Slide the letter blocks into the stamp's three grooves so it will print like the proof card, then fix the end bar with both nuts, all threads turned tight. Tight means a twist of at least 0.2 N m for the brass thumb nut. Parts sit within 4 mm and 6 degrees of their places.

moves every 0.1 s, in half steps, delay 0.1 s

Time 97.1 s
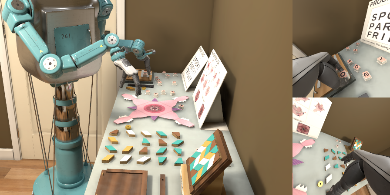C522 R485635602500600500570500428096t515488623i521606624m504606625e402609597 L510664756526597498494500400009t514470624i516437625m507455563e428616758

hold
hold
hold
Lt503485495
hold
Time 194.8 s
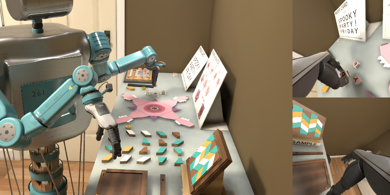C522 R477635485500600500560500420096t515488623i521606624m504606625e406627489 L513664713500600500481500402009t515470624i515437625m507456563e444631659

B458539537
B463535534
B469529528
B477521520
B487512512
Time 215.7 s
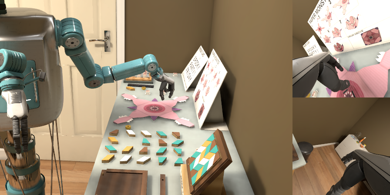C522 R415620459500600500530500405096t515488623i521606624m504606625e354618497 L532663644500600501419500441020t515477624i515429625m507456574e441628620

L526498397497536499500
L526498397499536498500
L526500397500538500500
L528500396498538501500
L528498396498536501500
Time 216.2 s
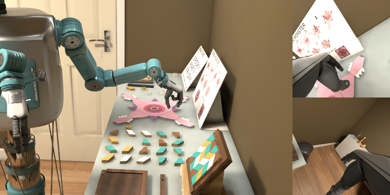C522 R415620459500600500530500405096t515488623i521606624m504606625e354618497 L539663616500600501404500471020t515477624i515429625m507456574e445630616

L526498397498536501500
L526498397500536500500
L526500397499536498500
L526500397497536499500
L526498397498536501500
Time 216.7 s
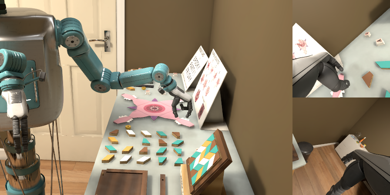C522 R415620459500600500530500405096t515488623i521606624m504606625e354618497 L546663589500600500400500504020t515477624i515429625m507456574e455629611

L526498397500536500500
L526498397500536500500
L526498397498536501500
L528500396497538499500
L527506402497536499500
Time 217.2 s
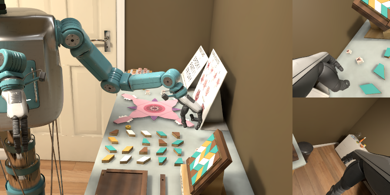C522 R415620459500600500530500405096t515488623i521606624m504606625e354618497 L554663561500600500407499537020t515477624i515429625m507456574e469626603

L521526416500534500500
L516544437500530500500
L510548463497520499500
L503538485497512499500
L500522496
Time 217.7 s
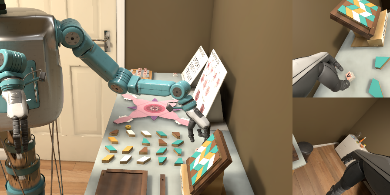C522 R415620459500600500530500405096t515488623i521606624m504606625e354618497 L557672547499600500418499557020t515477624i515429625m507456574e475624596

L502510499
L500504500
hold
hold
hold
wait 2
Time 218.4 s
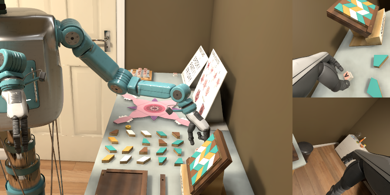C522 R415620459500600500530500405096t515488623i521606624m504606625e354618497 L557673547500600500418500557020t515477624i515429625m507456574e475624595

hold
L501500502
hold
L501500502
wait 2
L504514495500504500500
L508526494500506500500t500498500i499503500
L506530494500506500500t500492500i500508500
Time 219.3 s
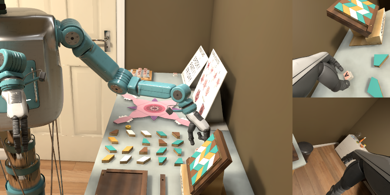C522 R415620459500600500530500405096t515488623i521606624m504606625e354618497 L558675546500600500419500559020t515477624i515429625m507456574e476624594

L501526497t500499500i500502500
L499516498t501494499i501506498m500500499
L500506500t500498500i500505500m500500501
Li500503500
Lt500499500i500501500
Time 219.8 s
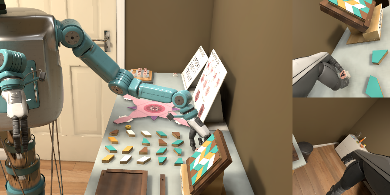C522 R415620459500600500530500405096t515488623i521606624m504606625e354618497 L559679546500600500420500560011t515472624i515436625m507456574e476624593

Lt501492498i501506498m500500497
Lt501487496i502512496
Lt501487496m500500497
Lt501486496i502514496m500500497
L500498500m500500497
L500488500m500500497
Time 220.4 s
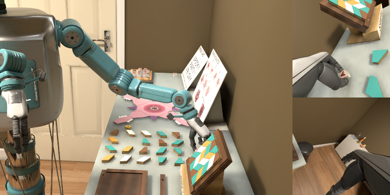C522 R415620459500600500530500405096t515488623i521606624m504606625e354618497 L558679546500600500420500560009t515470624i516437625m507456569e476624593

L500472500500502500500m500500497
L498450501500512500500
L492436502500528500500m500500497
L469440505500550500500
L441454509500570500500m500500497
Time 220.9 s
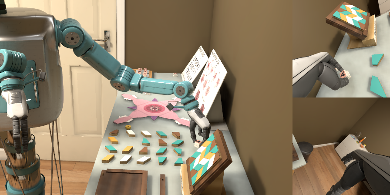C522 R415620459500600500530500405096t515488623i521606624m504606625e354618497 L556667547500600500434500575009t515470624i516437625m507456565e478620599

L423474512500580500500
L415490514501582502500
L411500516499582503500m500499499
L411502516499584503500
L409502517499584503500
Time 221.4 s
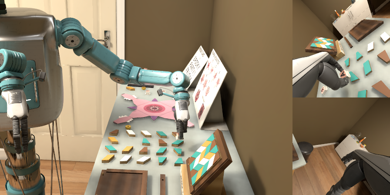C522 R415620459500600500530500405096t515488623i521606624m504606625e354618497 L534664550501600500502500600009t515470624i516437625m507455563e476617609

L409500517501582502500
L411502516501582502500
L411502516501582502500
L413502515499580503500
L419502514499572503500
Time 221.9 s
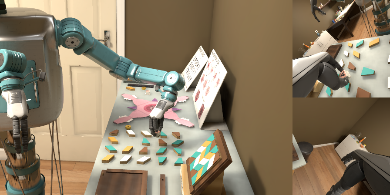C522 R415620459500600500530500405096t515488623i521606624m504606625e354618497 L511664555501600500569499573009t515470624i516437625m507455563e475614613

L439502510501552502500
L460500506501530502500
L480500504501512502500
L490502503501504502500
hold
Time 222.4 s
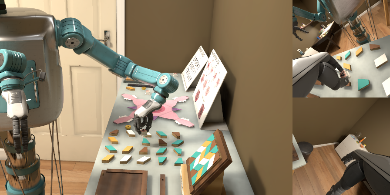C522 R415620459500600500530500405096t515488623i521606624m504606625e354618497 L501664556500600500585499552009t515470624i516437625m507455563e474613615

hold
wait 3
B499502502
B497506509
B494512519
B491519529
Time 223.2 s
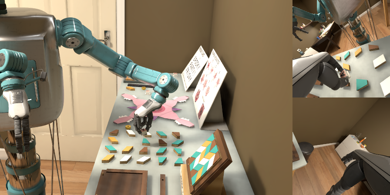C522 R418620461500600500532500405096t515488623i521606624m504606625e358618499 L502664560500600501584499554009t515470624i516437625m507455563e475613620

B488525539
B485530547
B482535555
B479539561
L501500502 B477542567
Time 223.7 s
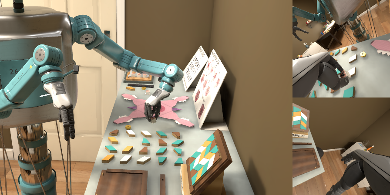C522 R449620484500600500548500412096t515488623i521606624m504606625e385618513 L514664597500600501574500568009t515470624i516437625m507455563e477613654

B475545572
B474547576
B473548578
B473549579
B473549579
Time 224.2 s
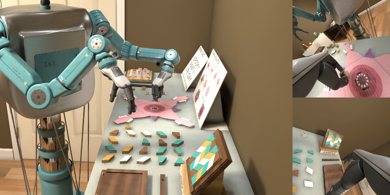C522 R488620534500600500571500429096t515488623i521606624m504606625e419618543 L519664660500600500551500586009t515470624i516437625m507455563e466613705

B473548577
B474546574
B476544570
B479540565
B481536558
